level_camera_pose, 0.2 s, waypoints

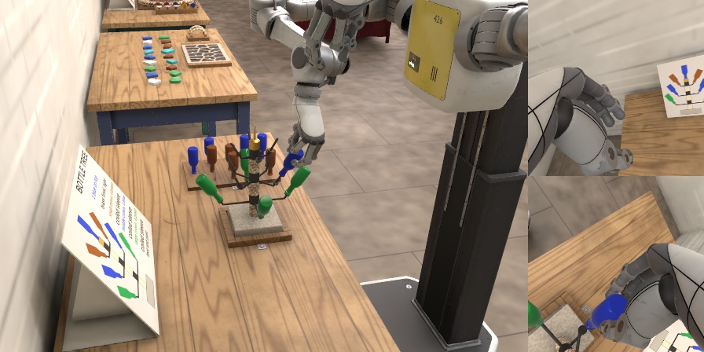R 85 559 1128, -40 88 26, 37 41 -83, 25, tips 15 29 134, 26 71 136, 7 70 135, -11 46 60. L 112 232 832, -11 99 14, 79 0 62, 39, tips 14 -23 134, 26 -78 136, 7 -78 136, -11 -43 71. Base. Camera 1577, 1 48 88, 100 -1 0
R521640532460588526537541417025t500500500i500500500m500500500r500500500 L528558458489599514579500562039t500500500i500500500m500500500r500500500 B500500500

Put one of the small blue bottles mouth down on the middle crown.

R519644533460588526537541417011t500512497i499494498m500494498r500499500 Lr500499500
